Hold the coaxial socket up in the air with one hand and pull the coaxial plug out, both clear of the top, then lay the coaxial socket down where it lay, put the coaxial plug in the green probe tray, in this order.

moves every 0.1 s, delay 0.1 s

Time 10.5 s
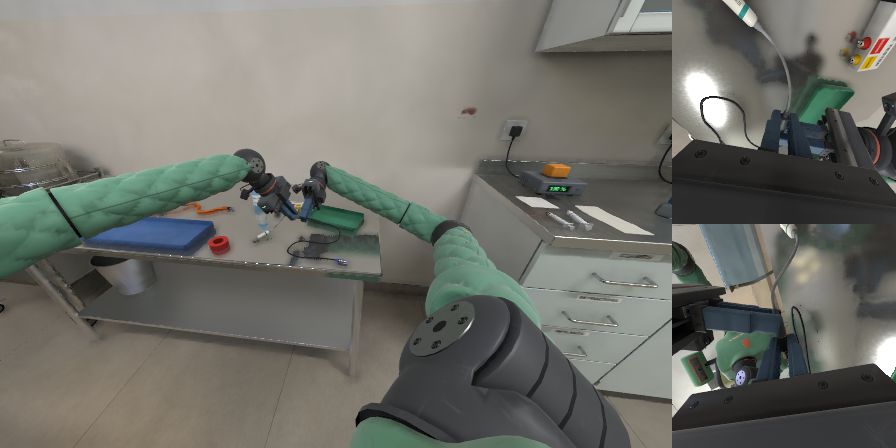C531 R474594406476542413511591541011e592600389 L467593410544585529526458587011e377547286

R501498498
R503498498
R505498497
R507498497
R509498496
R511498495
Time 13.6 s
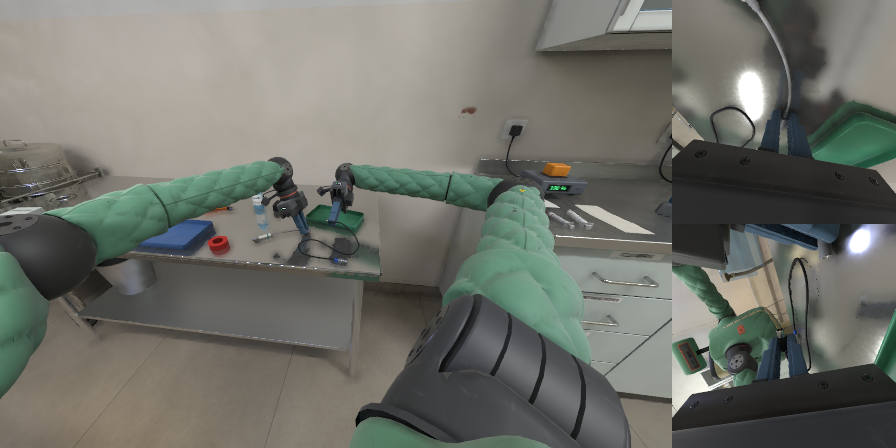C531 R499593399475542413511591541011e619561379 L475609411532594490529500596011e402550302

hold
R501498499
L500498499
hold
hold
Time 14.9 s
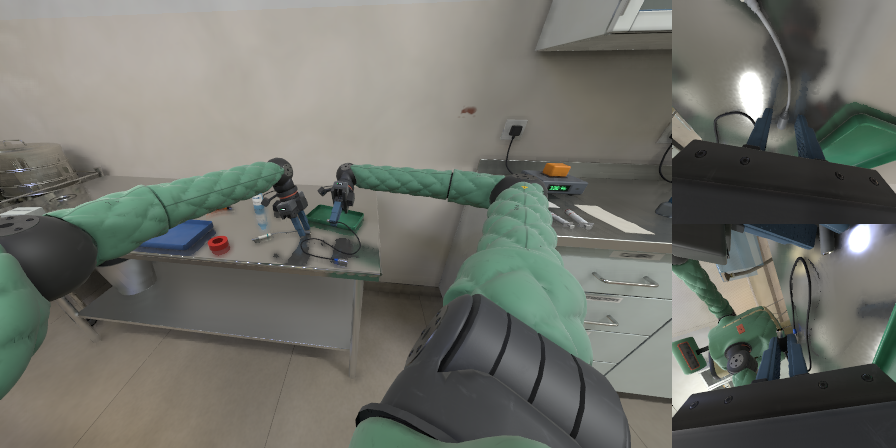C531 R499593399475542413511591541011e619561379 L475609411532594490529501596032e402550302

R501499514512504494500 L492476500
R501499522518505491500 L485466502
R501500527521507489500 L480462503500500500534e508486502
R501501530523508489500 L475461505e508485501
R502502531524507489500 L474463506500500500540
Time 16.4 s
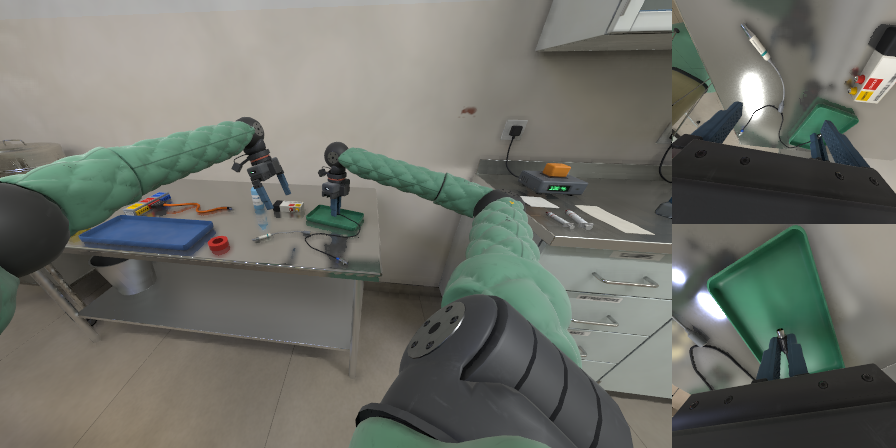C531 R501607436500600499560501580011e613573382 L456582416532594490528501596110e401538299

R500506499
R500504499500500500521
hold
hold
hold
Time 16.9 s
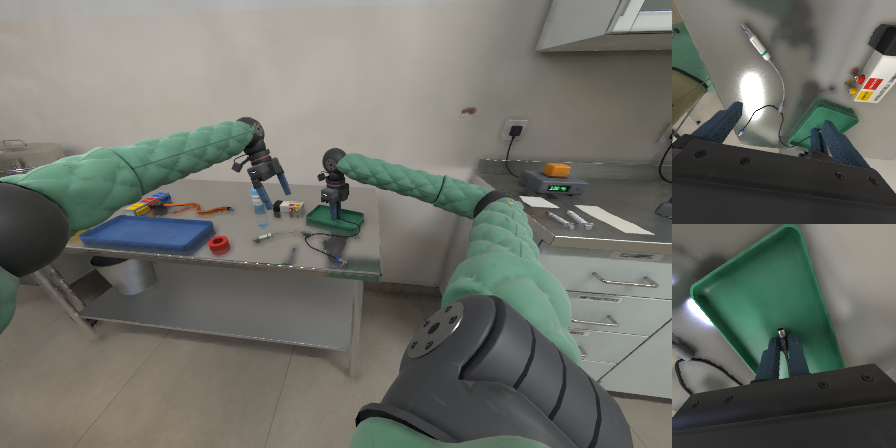C531 R501610436500600500561500579032e613573382 L456582416532594490528501596110e401538299

hold
hold
R501498499
hold
R501494499
R500488498
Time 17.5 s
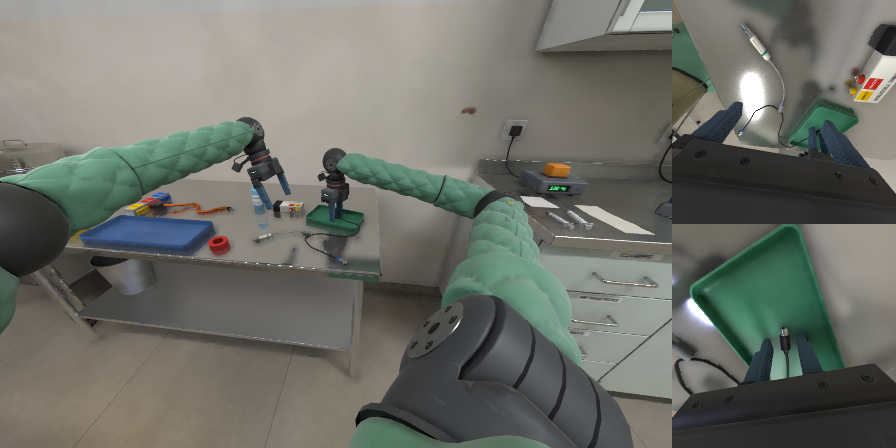C531 R501610436500600500561500580032e614573382 L456582416532594490528501596110e401538300

R500478498
R500468498
R500458499501500500528
R500452499
R500451498500500500540e480511511
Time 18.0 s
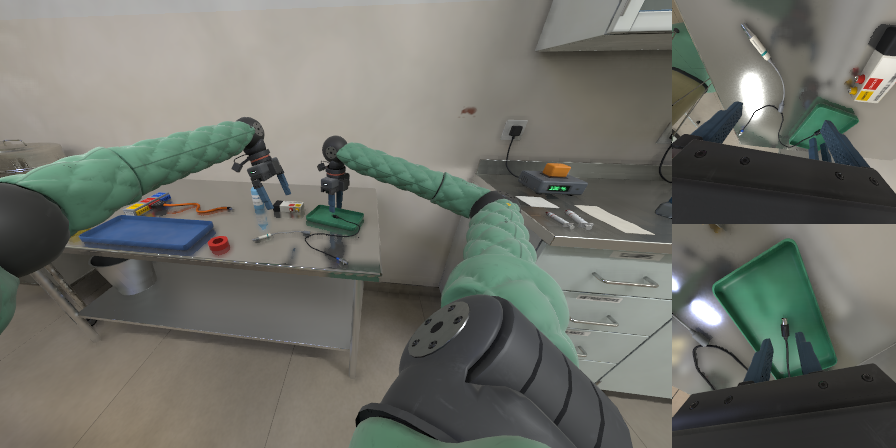C531 R501595436500600501561499580032e610575384 L456582416532594490528501596110e401538300

R500456498500500500540e483502510
R500465498500500500540e487497508
R501476499500500500540e490498506
R501486499500500500540e493501504
R500494499500500500537e494504503
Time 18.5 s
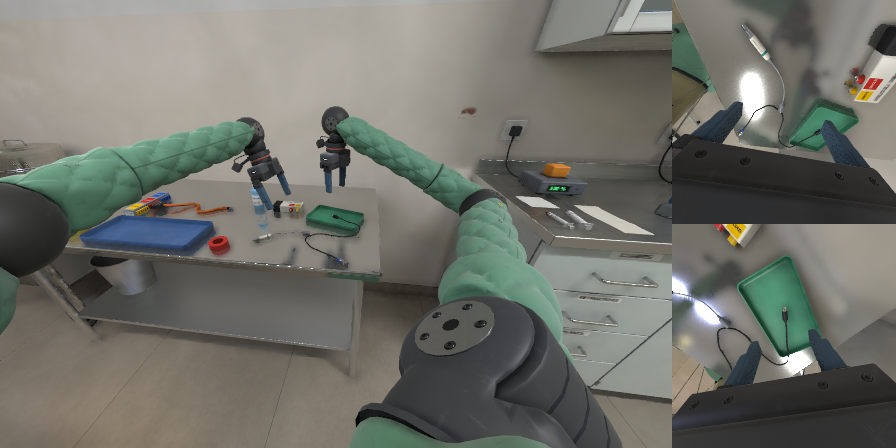C531 R501578436500600500561500580084e605574387 L456582416532594490528501596110e401538300

R500497498e496503502
hold
hold
hold
hold
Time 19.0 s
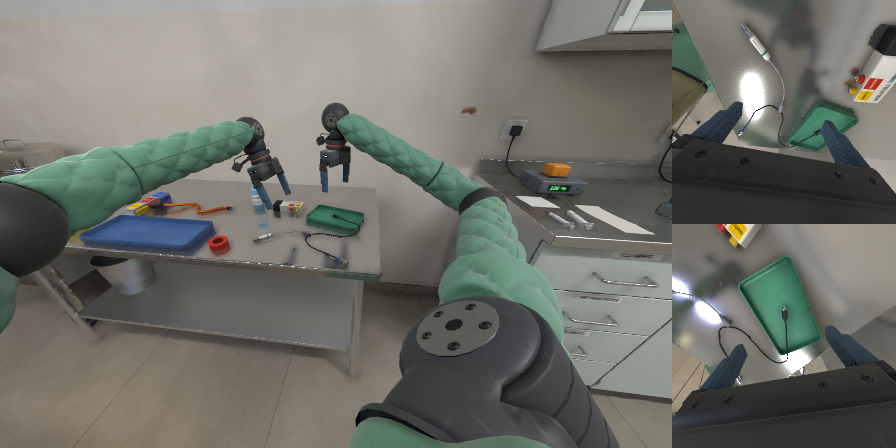C531 R501577436500600500561500580110e605573387 L456582416532594490528501596110e401538299

hold
hold
R500498499
hold
hold
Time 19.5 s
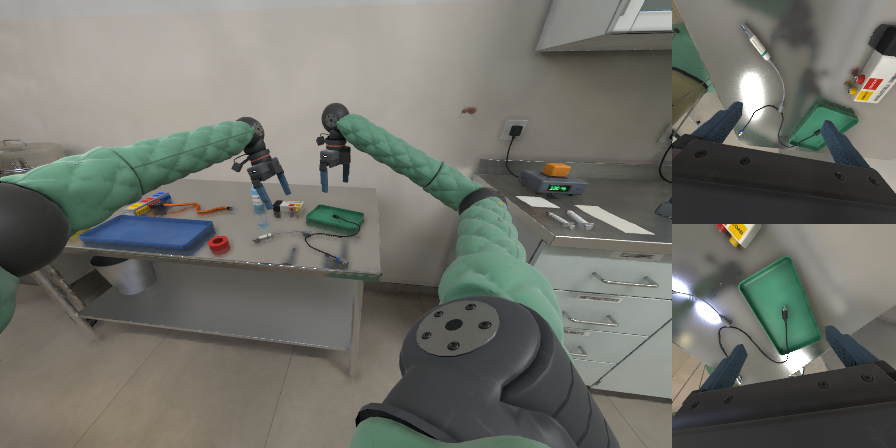C531 R501577436500600500561500580110e605573387 L456582416532594490528501596110e401538299

hold
hold
hold
hold
hold
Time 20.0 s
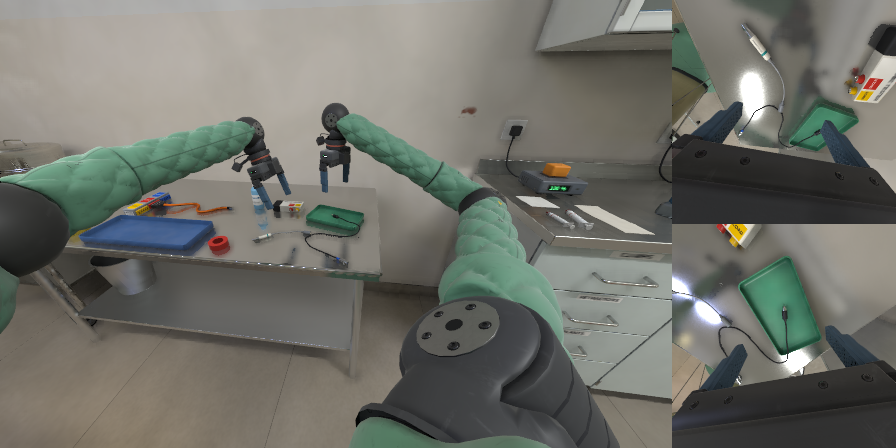C531 R501577436500600500561500580110e605573387 L456582416532594490528501596110e401538299

done
